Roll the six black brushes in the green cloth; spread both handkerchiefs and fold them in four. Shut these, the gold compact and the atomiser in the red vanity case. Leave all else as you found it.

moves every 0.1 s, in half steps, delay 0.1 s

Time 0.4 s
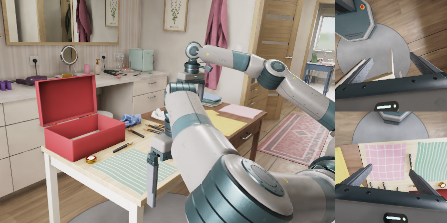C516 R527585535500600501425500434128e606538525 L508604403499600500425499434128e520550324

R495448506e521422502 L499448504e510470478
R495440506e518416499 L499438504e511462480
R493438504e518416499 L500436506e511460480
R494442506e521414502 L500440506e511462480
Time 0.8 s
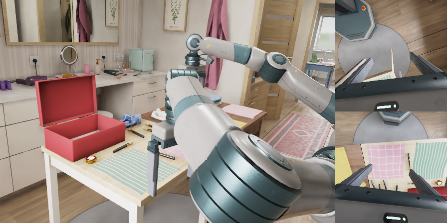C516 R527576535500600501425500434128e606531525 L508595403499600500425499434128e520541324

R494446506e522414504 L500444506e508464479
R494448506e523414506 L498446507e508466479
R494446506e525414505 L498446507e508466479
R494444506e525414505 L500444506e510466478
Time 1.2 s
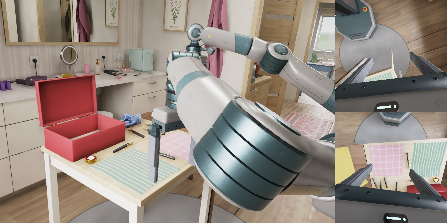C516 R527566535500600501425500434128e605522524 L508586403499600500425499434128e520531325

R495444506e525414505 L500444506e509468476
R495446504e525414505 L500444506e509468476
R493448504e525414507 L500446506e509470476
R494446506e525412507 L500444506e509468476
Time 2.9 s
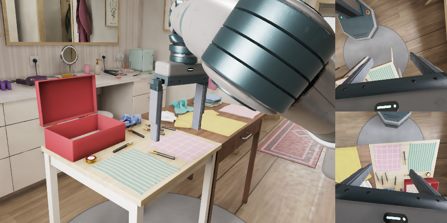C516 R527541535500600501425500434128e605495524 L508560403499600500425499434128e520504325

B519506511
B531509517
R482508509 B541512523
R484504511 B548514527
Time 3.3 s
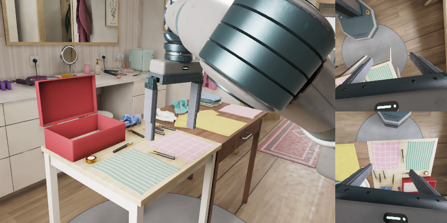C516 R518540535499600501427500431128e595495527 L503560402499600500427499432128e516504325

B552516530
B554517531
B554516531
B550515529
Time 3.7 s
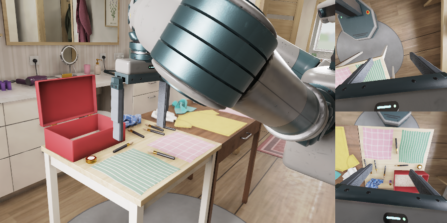C516 R487541535500600501434500425128e566495533 L483560402499600500433499426128e505504325

B544513525
R506498503 B539512522
R525490505 B528508516
R531490507 B513503507
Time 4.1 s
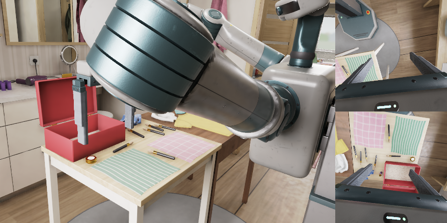C516 R457542531501600501440501420128e542492540 L465562398501600500439500421128e496503324

L516494501
hold
hold
L490508497
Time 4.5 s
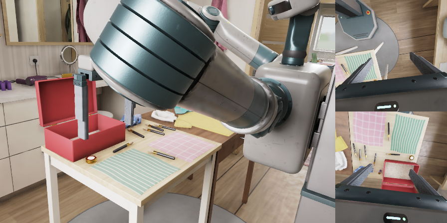C516 R458540532499600500440500420128e541489543 L467559399499600499440499420128e495506322

hold
hold
hold
hold
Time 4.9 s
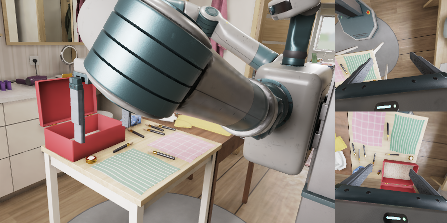C516 R456541531500600501441501420128e540490542 L465560398500600500440500420128e495506322

hold
L498502502
R500504500
hold
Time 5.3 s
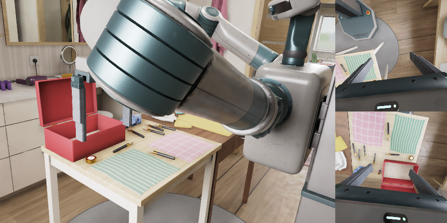C516 R456540532500600501441500420128e540490542 L465560398500600500440499420128e495506322

hold
E491507
E467525
E436549
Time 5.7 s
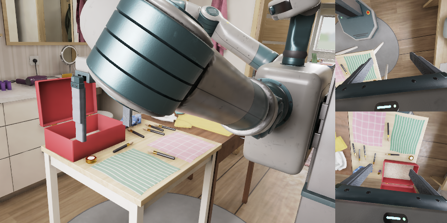C516 R457540531500600501441500420128e540490542 L465560398500600500440499420128e495506322

R500504502 L499502504 E412568
E406572
E423559
hold
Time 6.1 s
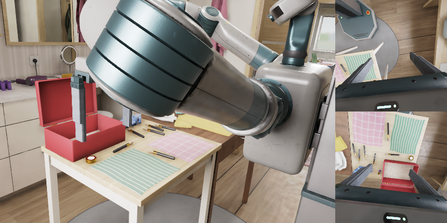C516 R456540531500600501441500420128e540490542 L465560398500600500440499420128e495506322

hold
hold
hold
hold
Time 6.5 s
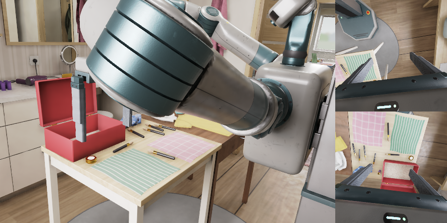C516 R457540531500600501441500420128e540490542 L465560398500600500440499420128e495506322

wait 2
R499516503500508500496
R499530503500516500487
R501550502500528500500
R498564501500536500492
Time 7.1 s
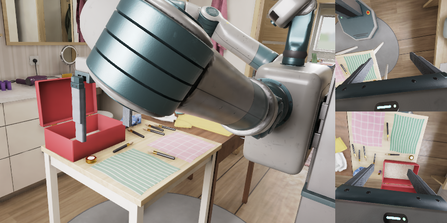C516 R456542531500600501438501422115e540490542 L465560398500600500440499420128e495506322

R500574500498542501500
R498578501498544501492
R499578498498546501500
R499578498500546500491
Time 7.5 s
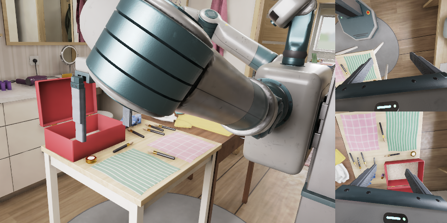C516 R456553531500600501422500437099e541493546 L465560398500600500440499420128e495506322

R499580498500546500500e488514493
R500580500500546500492e487514491
R500578500498544501500e486514493
R498578501498544501491
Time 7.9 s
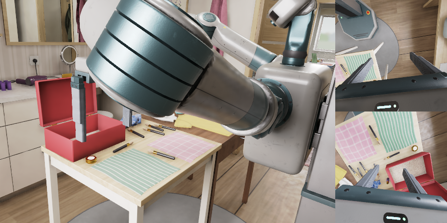C516 R456565530500600501408500460082e540496548 L465560398500600500440499420128e495506322

R498578501498544501500
R500578500500546500492
R499578498500546500500
R499578498500546500491
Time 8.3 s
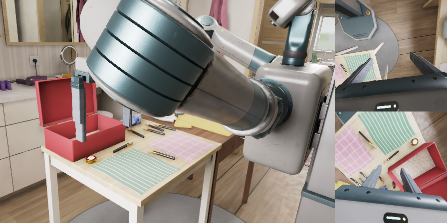C516 R456578530500600500401500485065e539499549 L465560398500600500440499420128e495506322

R497578499498546501500
R497578499498546501492
R497578499498544501500
R499578498500544500492e481536493
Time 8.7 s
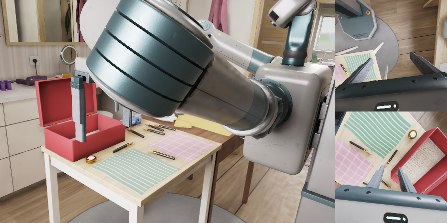C516 R455590529500600500401500512048e536504549 L465560398500600500440499420128e495506322

R499580498500544500500
R499578498500546500492
R497580499500544500500e483548496
R498584501500540500500e484552498
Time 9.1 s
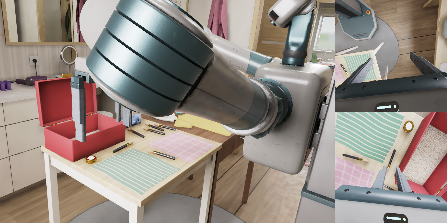C516 R455603529500600500407500537032e534510549 L465560398500600500440499420128e495506322

R498598501498528501500
R499610503
R501604502500506500500e481566493
R499586503e486564497
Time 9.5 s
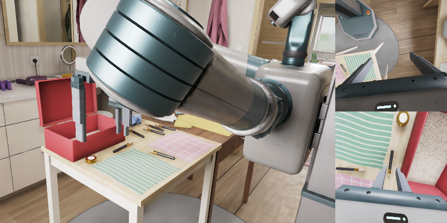C516 R455618528500600500415500553032e532521551 L465560398500600500440499420128e495506322

R498554501
hold
hold
hold
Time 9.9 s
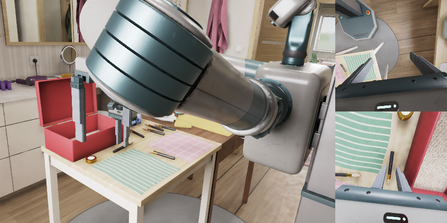C516 R455629528500600500416500554032e530529551 L465560398500600500440499420128e495506322

R501504502
hold
R500506504
R500508504
R500512504
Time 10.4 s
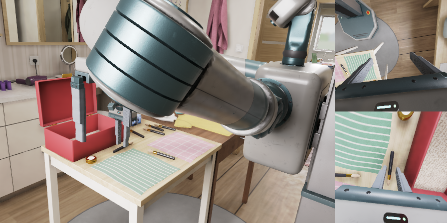C516 R455629528500600500416500554032e530530551 L465560398500600500440499420128e495506322

R501514502
R501516502
R501516502
R501516502
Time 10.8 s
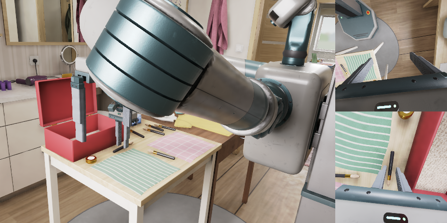C516 R455631528500600500416500554032e530530551 L465560398500600500440499420128e495506322

R499514503
R499514503
R501514502
R501516502
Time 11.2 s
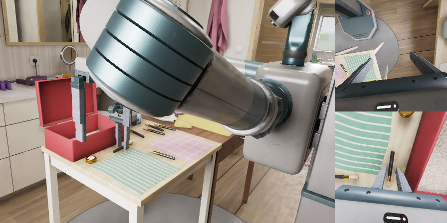C516 R455633528500600500416500554032e530532551 L465560398500600500440499420128e495506322

R501516502
R499504503
hold
hold
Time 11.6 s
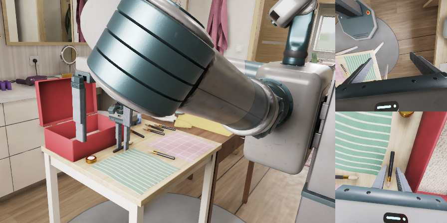C516 R455633528500600500416500554032e530532551 L466560398500600500440499420128e495506322

hold
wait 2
R501502502
R503502501500500500468
hold
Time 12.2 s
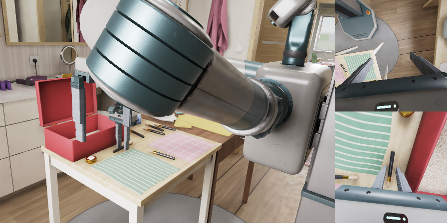C516 R455633528500600500416500554032e530532551 L465560398500600500440499420128e495506322

hold
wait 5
R500506504
hold
hold
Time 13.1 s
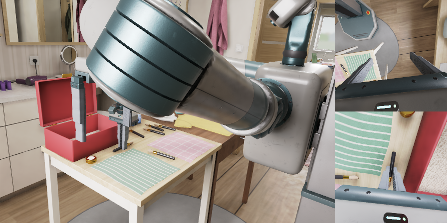C516 R456633528500600500416500554012e530532552 L465560398500600500440499420128e495506322

hold
R499486503
R502466499
R508448476500502500500
R519446448
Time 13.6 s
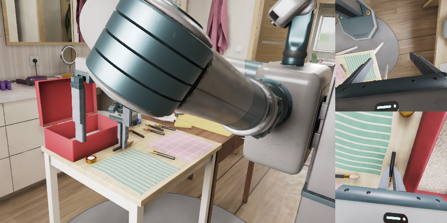C516 R456631528500600500416500554012e531530552 L465560398500600500440499420128e495506322

R527462421500504500500
R534482402499506498500
R538496392497506499500
R538502390497506499500e483464444 L499502506
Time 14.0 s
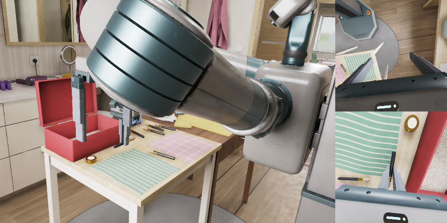C516 R459623517500600501417499556012e531522549 L465560398500600500440499420128e495506322

R538506390497506499500e482476445
R538514397499506498500e480496451
R527530421e481518463
R518544450
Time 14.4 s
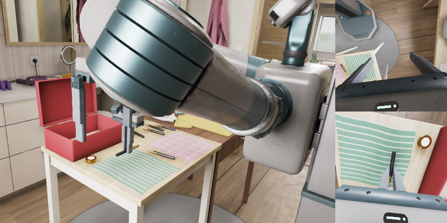C516 R465624498500600500419500559012e528518543 L465560398500600500440499420128e495506322

R509548477
R503542493e491530489
R500530500e493532497
R499520503e497528502
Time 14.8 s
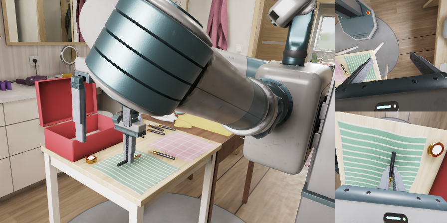C516 R468630492500600500419500559011e526523540 L465560398500600500440499420128e495506322

Re497518499
hold
hold
hold
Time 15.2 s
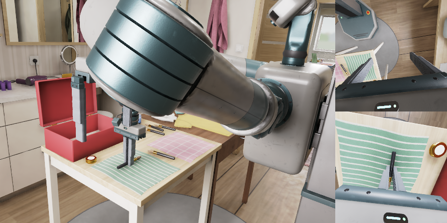C516 R468632492500600500419500559011e526528542 L465560398500600500440499420128e495506322

R501502502500500500510
R501502502500500500505
hold
R499494503
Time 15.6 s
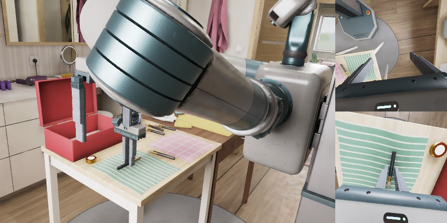C516 R468632492500600500419500559021e526528542 L465560398500600500440499420128e495506322

R499482503
R503458505
R507444507500494500500
R513450513500482500500
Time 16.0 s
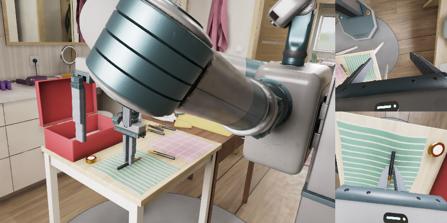C516 R468629492500600500419500559016e527526542 L465560398500600500440499420128e495506322

R520470516500468500500
R525490520500458500500
R528498522500454500500
R530502524500452500500
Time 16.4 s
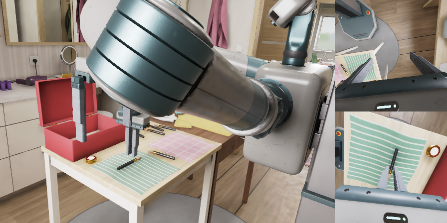C516 R471623494500600500412500547016e529521546 L465560398500600500440499420128e495506322

R532502524500452500503
R532504524500452500500
R532504524499452498500
R530504524499454498500e512492519
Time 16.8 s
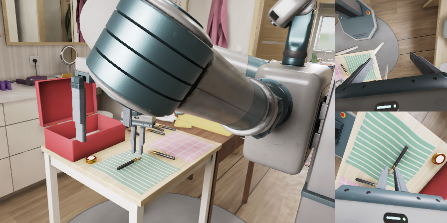C516 R476622497499600500402499521020e532521552 L465560398500600500440499420128e495506322

R531502525499454498500
R532502524500454500500
R532502524500452500500
R531504523500452500500
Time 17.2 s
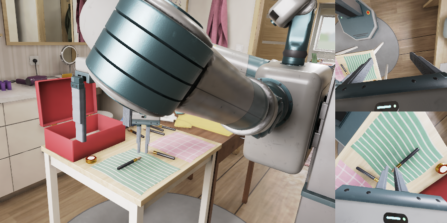C516 R481622501500600500400500494020e536520557 L465560398500600500440499420128e495506322

R531504525500452500500
R531504525500452500500
R531504525500452500500
R531502523502454499500
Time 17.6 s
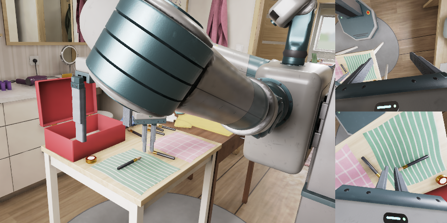C516 R486622504499600500406499467020e539520563 L465560398500600500440499420128e495506322

R532504524502454499503
R531502523502454499500
R531504525499452498500e514492515
R531504525499452498500
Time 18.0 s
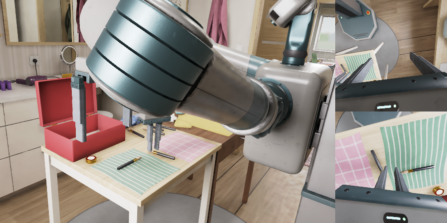C516 R492622508499600501418500443023e543521567 L465560398500600500440499420128e495506322

R530504524500452500500
R528506522500454500500
R526510519500454500500
R525522520500462500500
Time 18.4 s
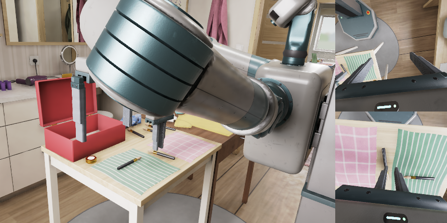C516 R497623511499600500437500422023e547520572 L465560398500600500440499420128e495506322

R522534519500470500500
R516548514499482498500
R508552509
R502544503
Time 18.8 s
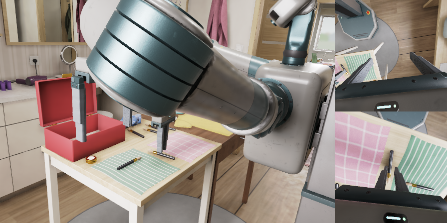C516 R500627514499600500453500412023e549523575 L465560398500600500440499420128e495506322

R499530503
R499518503
hold
hold
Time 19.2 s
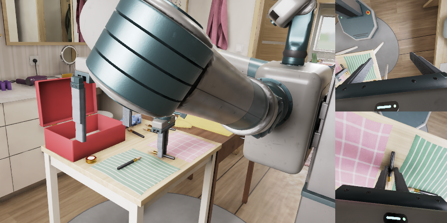C516 R501632514500600500454500411023e548528575 L465560398500600500440499420128e495506322

hold
R498504501500500500477
hold
hold
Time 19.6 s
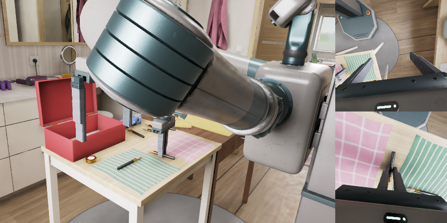C516 R501633514500600500454500411012e548528575 L465560398500600500440499420128e495506322

hold
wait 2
R501480502e495474489
R499460503500502500500e501458490
R492446495500510500500
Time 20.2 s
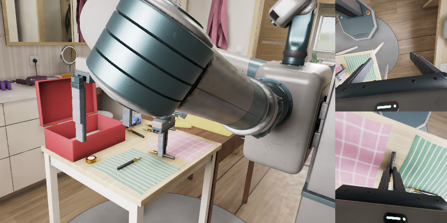C516 R501631514500600500454500411012e548527575 L465560398500600500440499420128e495506322

R486450490500520500500
R482464483500530500500
R479480482500538500500
R477492479500544500500
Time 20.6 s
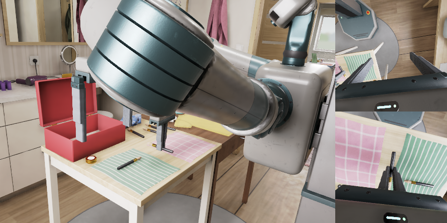C516 R499623512500600500444500417012e548521573 L465560398500600500440499420128e495506322

R475500480500546500500
R474502478498548501500
R473504477498548501500
R473502477498546501500e471488459
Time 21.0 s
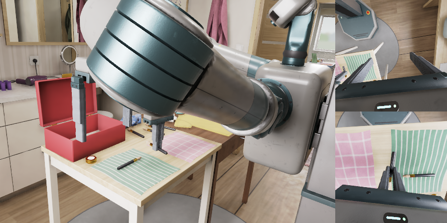C516 R495622508500600500424500435012e545520569 L465560398500600500440499420128e495506322

R473502477500546500500
R473502477500546500500
R473504477500548500500
R474504478498548501500
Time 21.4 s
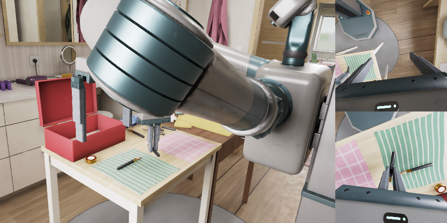C516 R490622504500600500409500458012e541519564 L465560398500600500440499420128e495506322

R474504478498548501500
R475502476498546501500
R473502477500546500500
R475502476500546500500
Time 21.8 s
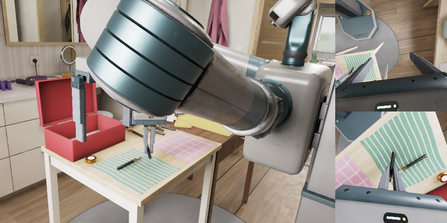C516 R486622500500600500401500484012e538520560 L465560398500600499440499420128e495506322

R473504477500546500500
R473504477500546500500
R473504477498548501500e475492454
R473502477498548501500
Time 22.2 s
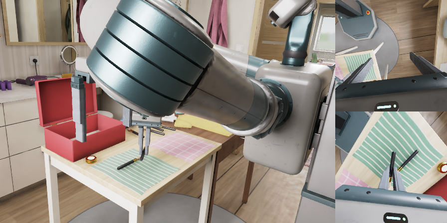C516 R481622496500600500401500511012e534520555 L465560398500600500440499420128e495506322

R475502476498548501500
R473502477500546500500
R474504478500546500500
R475506480500546500500
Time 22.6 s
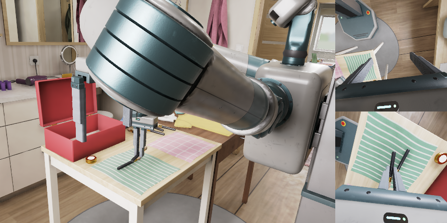C516 R477622491500600500407500537012e531519549 L465560398500600500440499420128e495506322

R479512482500544500500
R484528486501532502500
R489544490501520502500
R492550495
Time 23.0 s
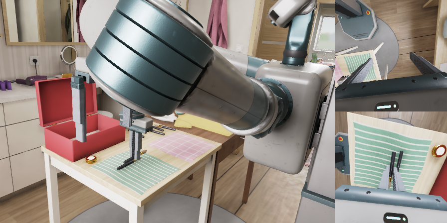C516 R474625488500600500418500557012e528520544 L465560398500600500440499420128e495506322

R494546499498502501500
R498534501
R499522503
R499512503
